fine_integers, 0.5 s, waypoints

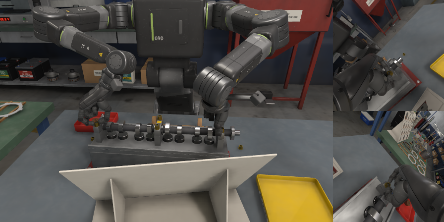R 470 -191 159, 0 0 -100, 32 -95 0, 3, tips 14 33 107, 18 57 108, 6 45 63, -10 43 55, -22 42 51. L 467 198 158, 0 0 -100, 98 -20 -1, 3, tips 19 -33 106, 19 -58 109, 7 -45 63, -10 -43 56, -22 -42 51. Base. Camera 1079 128 582, -86 -13 -50, -13 99 -2
46960,-19107,15921,-30973,-5052,-18,322,1425,3304,10675,1829,5743,10840,616,4508,6254,-997,4333,5549,-2178,4155,5085,46650,19808,15814,-24315,-19823,43,323,1911,-3302,10648,1873,-5786,10875,673,-4464,6260,-987,-4252,5573,-2172,-4192,5080,0,0,0

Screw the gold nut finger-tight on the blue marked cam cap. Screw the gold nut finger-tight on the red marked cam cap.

46964,-19153,17915,-30890,-5477,52,2047,1504,1907,10688,1677,7195,10743,616,4358,6855,-997,4133,5949,-2178,4055,5435,46628,20187,18232,-23746,-20466,10,2026,1734,-1969,10651,1664,-7248,10776,673,-4314,6860,-987,-4202,5873,-2172,-4042,5430,13,1,4
